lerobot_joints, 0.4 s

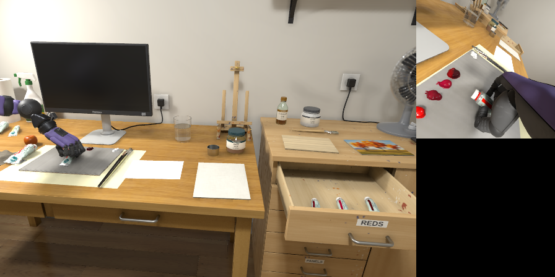R joints -69 18 54 50 -43 28, 321 394 73, 0 5 -100, 100 -4 0, 7, tips 17 28 104, 18 65 105, 6 35 84, -9 30 76, -18 31 67. Torso joints 459. Base. Camera 936 -510 545, -8 93 -37, 100 9 2
{"j1.pos": -69.2, "j2.pos": 17.7, "j3.pos": 54.4, "j4.pos": 50.3, "j5.pos": -43.4, "j6.pos": 27.7, "grip.pos": 8, "thumb_x.pos": 17.1, "thumb_y.pos": 28.0, "thumb_z.pos": 103.7, "index_x.pos": 17.8, "index_y.pos": 65.3, "index_z.pos": 104.8, "middle_x.pos": 6.5, "middle_y.pos": 35.0, "middle_z.pos": 83.6, "ring_x.pos": -8.8, "ring_y.pos": 30.4, "ring_z.pos": 75.5, "little_x.pos": -17.8, "little_y.pos": 31.5, "little_z.pos": 67.1, "t1.pos": 458.5, "forward.pos": 0.0, "left.pos": 0.0, "turn_left.pos": 0.0}

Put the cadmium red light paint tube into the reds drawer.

{"j1.pos": -68.7, "j2.pos": 13.3, "j3.pos": 67.3, "j4.pos": 54.7, "j5.pos": -48.2, "j6.pos": 18.2, "grip.pos": 0, "thumb_x.pos": 18.1, "thumb_y.pos": 34.7, "thumb_z.pos": 101.7, "index_x.pos": 19.8, "index_y.pos": 57.6, "index_z.pos": 102.1, "middle_x.pos": 6.5, "middle_y.pos": 32.8, "middle_z.pos": 77.4, "ring_x.pos": -8.7, "ring_y.pos": 29.0, "ring_z.pos": 69.8, "little_x.pos": -15.9, "little_y.pos": 30.1, "little_z.pos": 60.7, "t1.pos": 458.5, "forward.pos": 0.0, "left.pos": 0.0, "turn_left.pos": 0.0}
